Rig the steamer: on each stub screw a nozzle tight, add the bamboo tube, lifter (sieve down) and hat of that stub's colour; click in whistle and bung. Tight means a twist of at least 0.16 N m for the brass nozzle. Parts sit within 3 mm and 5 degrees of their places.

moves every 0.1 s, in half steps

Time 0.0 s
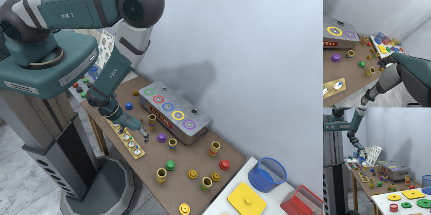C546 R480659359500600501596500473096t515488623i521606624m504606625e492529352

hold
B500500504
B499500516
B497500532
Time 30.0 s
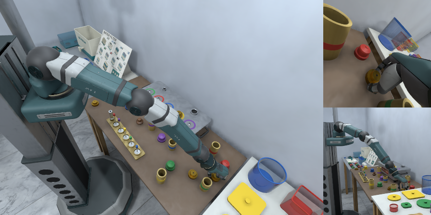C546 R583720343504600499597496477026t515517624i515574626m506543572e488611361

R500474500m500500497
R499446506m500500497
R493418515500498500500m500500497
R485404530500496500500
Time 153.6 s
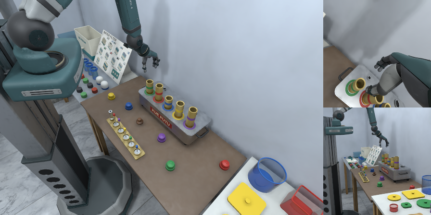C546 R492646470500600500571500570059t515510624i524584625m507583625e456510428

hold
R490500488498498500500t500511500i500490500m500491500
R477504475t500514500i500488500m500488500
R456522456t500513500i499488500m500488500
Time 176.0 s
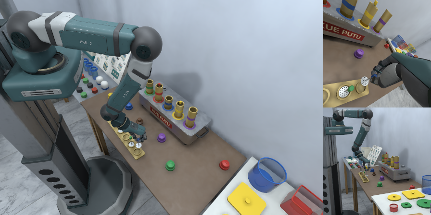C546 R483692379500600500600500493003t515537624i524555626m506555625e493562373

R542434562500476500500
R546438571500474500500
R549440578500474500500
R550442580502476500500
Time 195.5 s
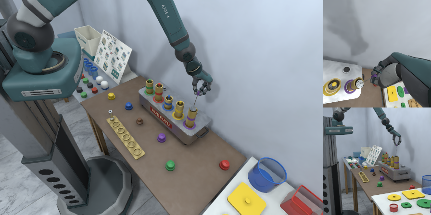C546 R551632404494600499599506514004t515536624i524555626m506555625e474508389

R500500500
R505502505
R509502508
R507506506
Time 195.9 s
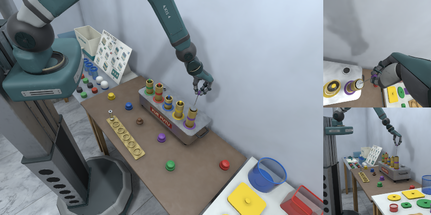C546 R552633405494600499599506514004t515537624i524555626m506555625e474508390

R502510500
R498516500
R498526500
R498552500
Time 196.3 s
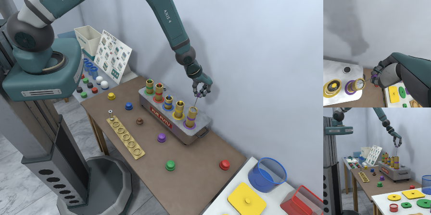C546 R552637405494600499599506514004t515537624i524555626m506555625e476511390

R496580499
R494592499
R492588498t502512496i498491497
R495562497t502513496
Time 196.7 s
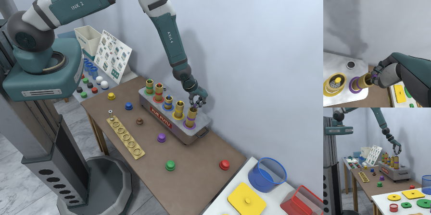C546 R551654405494600499599506514004t515536624i524555626m506555625e483523391

R497536497
R498516500
hold
hold
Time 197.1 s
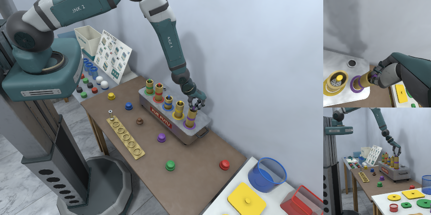C546 R551658404494600499599506514004t515536624i524554626m506555625e485527391

hold
R500504500t501507498i499496498m500498499
R500502500t500501500i500501500m500500501
Rt500498500i500502500m500502500
R500498500t500496500i500504500m500505500
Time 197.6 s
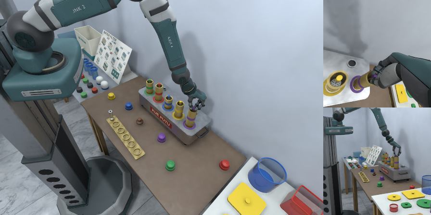C546 R551658404494600499599506514006t514535625i524556626m506556625e485527391

R500484500t500490500i501513500m500511500
R498468498t501477499i500523499m500525500
R491456484500502500500t501481499i499522499
R482458468500506500500t501487500m500514500
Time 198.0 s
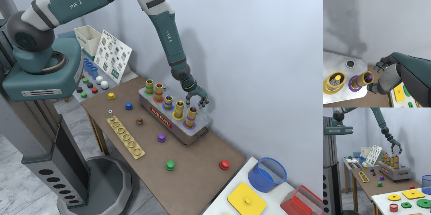C546 R549652402494600499599506513049t515515624i524579625m506579625e483522390

R472490447500510500500t500496500i500505500
R464530431500512500500
R463554425500514498500
R463562425500516498500
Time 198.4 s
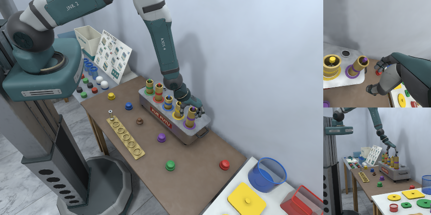C546 R542658388495600500600505503054t515513624i524581625m506581625e483521384

R463564425500516498500
R463564425498516498500
R463566427498516498500
R462568428498516498500
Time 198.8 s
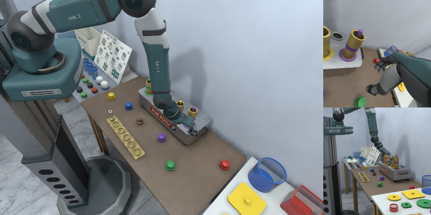C546 R534672373497600501600503491054t515513624i524581625m506581625e487531374

R466572431498516498500
R469576436498514498500
R471584445498514498500
R476588452498512498500
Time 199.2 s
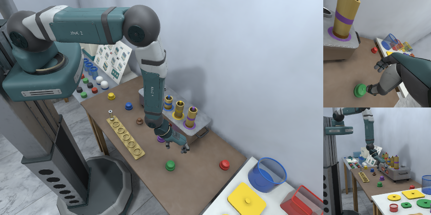C546 R528689361498600501598502480054t515513624i524581625m506581625e490546365

R481592463498508498500
R487590475498506498500
R493570484
R497544493
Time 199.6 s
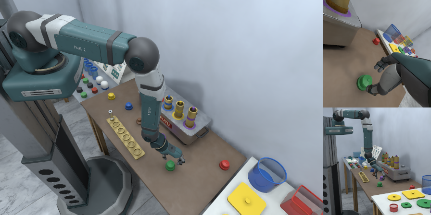C546 R526705356499600500597501477054t515513624i524581625m506581625e491564361

R498522498
hold
hold
hold
R500524500t500506500i500495500m501495500
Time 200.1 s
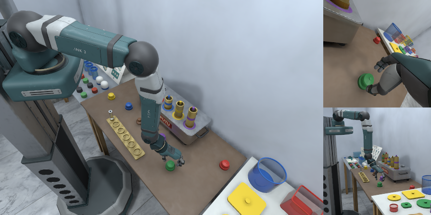C546 R525708356500600500597500477054t515513624i524581625m506581625e490567360

R500546500
R500544500t500506500i500495500m500495500
R500528500t500504500i500495500m500495500
R498514502t500504500i500495500m500495500
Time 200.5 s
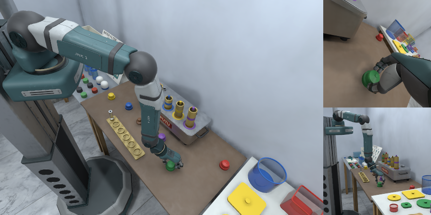C546 R525716356499600500597500477043t515518624i524576625m506576625e489576361

Ri500495500m500495500
R500500500t500504500i500495500m500495500
Rt500499500i499500500m500495500
Rt500502500i500499500m500499500
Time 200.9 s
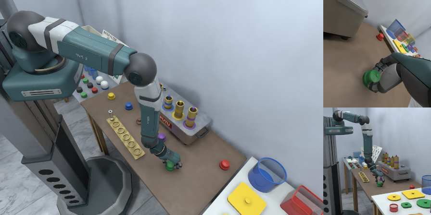C546 R525717356500600500597500477036t515520625i524571626m507570626e489576361

Rt501508499i500497499m500498499
Rt501513498i500494499m500497498
Rt501510498i499496499
Rt500510498i499494499m500495499
hold
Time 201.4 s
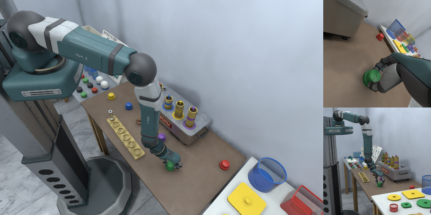C546 R525717356500600500597500477034t515522624i524571625m507570625e489576361

hold
R500482502t501511498
R499460506
R495434522500496500500m499495498
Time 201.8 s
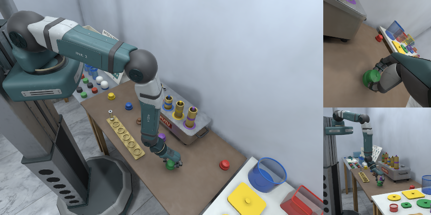C546 R525713356500600500597500477034t515521624i524571625m507570626e490572361

R489418543500490500500i499493499
R482418566500486500500t501512498m500494498
R477430581500482500500t501514497m500494498
R474438591500478500500i499493498
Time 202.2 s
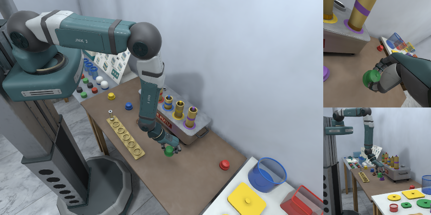C546 R521696369500600500599500487034t515521624i524571626m506570625e492555369

R474442595500476500500
R473446597502476502500
R473446598502476502500
R473446598502476500500
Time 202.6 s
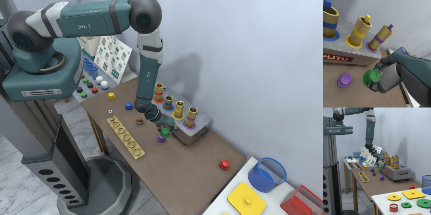C546 R516684389500600500600500505033t515522624i524571625m506570625e491543384

R473446598500474500500
R473444598500474500500
R473444598502474500500
R473446598502474500500
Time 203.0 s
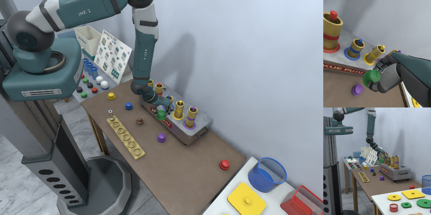C546 R511673406500600500598500521033t515522624i524571625m506570625e485531399

R473446598500474500500
R471444598500474500500
R471444598500474500500
R470444600500474502500
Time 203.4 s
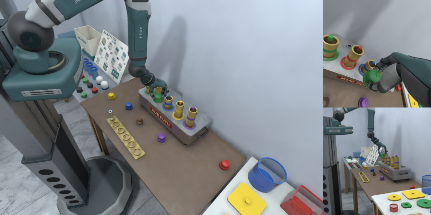C546 R504660429501600500591500542033t515522624i524571625m506570625e475519411

R470444600500476502500
R471446598502476500500
R469448598502476500500
R468458602502476500500
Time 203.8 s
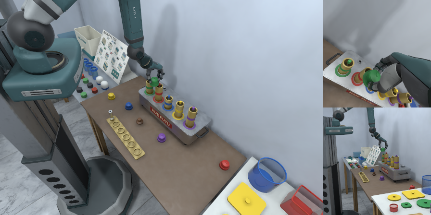C546 R499650447500600500583500556033t515522624i524571625m506570625e463509419

R470476604500476500500
R472516590500480500500
R479552571502486500500
R487562542502492500500
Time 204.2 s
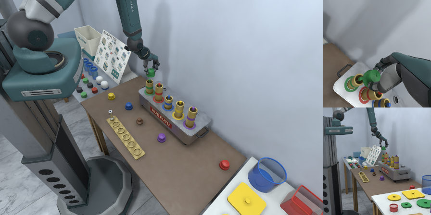C546 R493651468500600500572500569033t515522624i524571625m506570625e458513429

R492550517
R495526503
hold
hold
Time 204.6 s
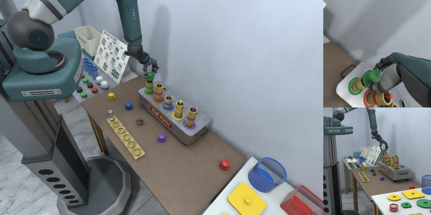C546 R492657470500600500571500570033t515522624i524571625m506570625e460519433

R500518500
R500536500
R500538498
R500530498
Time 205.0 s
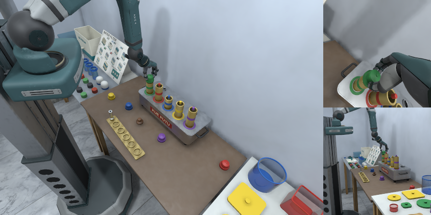C546 R492663470500600500571500570033t515522624i524571625m506570625e462524435

R500522500
R498518500
R500510500
R500504498
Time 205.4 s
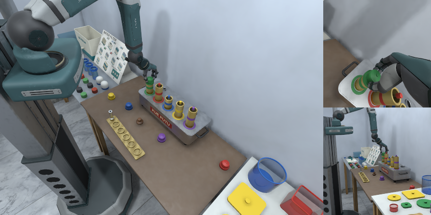C546 R492667470500600500571500570033t515522624i523570625m506569625e463527436

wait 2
Rt501510498i500495499m500496499
R500502500t500503500i500498500m500498500
R500500500t500499500i500501500m500501500
R500496498t500497500i500503500m500503500
R500482498t500495500i500505500m500505500
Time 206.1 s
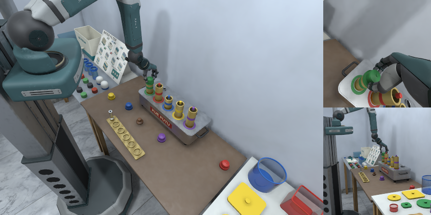C546 R492666470500600500571500570037t515519624i524572625m506571625e463527435

R498462500t500491500i500509500m500511500
R485444503500496500500t500494500i500507500m500509500
R470440506500494500500m500505500
R445476511500488500500m500501500
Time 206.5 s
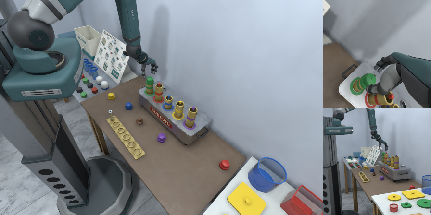C546 R489656470500600500569500572053t515513624i524580625m506581625e459518433

R421520518500482500500
R409552522500480502500
R408564521500480502500
R408568519500480500500
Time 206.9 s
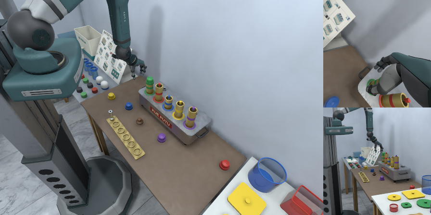C546 R474663474500600500560500580053t515512624i524580625m506581625e453524442

R410566518500478500500
R410566520500478500500
R408566521500478500500
R408566521502478500500
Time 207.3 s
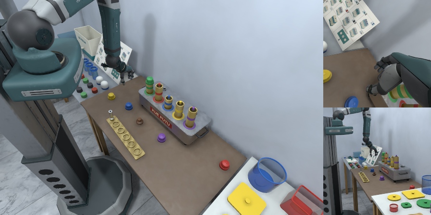C546 R453679478500600499545500589053t515512624i524580625m506581625e445538454

R408566519502476500500
R408566519500476500500
R412568520500476500500
R417572517500478500500
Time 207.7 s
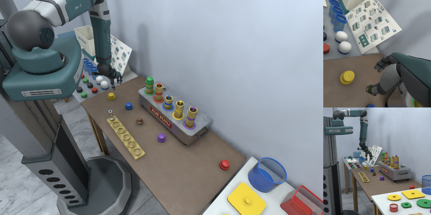C546 R434693482500600500528500596053t515512624i524580625m506581625e432553462

R425574515500482500500
R449562509502488500500
R472544504502494500500
R489524502
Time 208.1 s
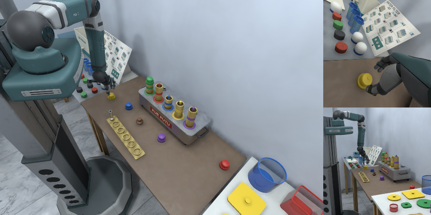C546 R423707485500600500518500598053t515512624i524580625m506581625e423566464

hold
R498500500500500500500
hold
hold
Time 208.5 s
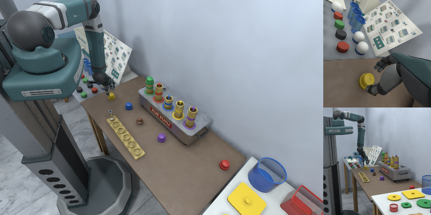C546 R423708485500600500518500598053t515512624i524580625m506581625e423567464

hold
R502524500t500506500i500495500m500495500
R502546500
R502544500i500495500m500495500
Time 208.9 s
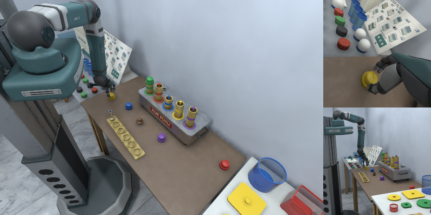C546 R423714485500600500518500598045t515517624i524576625m506577625e423572464

R500528500t500504500i500495500m500495500
R500514498t500504500i500495500m500495500
Rt500504500i500495500m500495500
Rt500504500i500495500m500495500
Rt500500499i500499500m500499500
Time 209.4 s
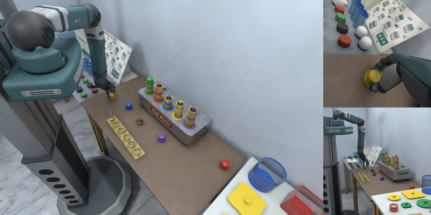C546 R423717485500600500518500598036t515520625i524571625m506571626e423576463

Rt500505499i500498499m500498499
R500500500t501511498i499497499m500497498
R500498500t501515498i499495499m500495498
R500482500t501513498i499494499
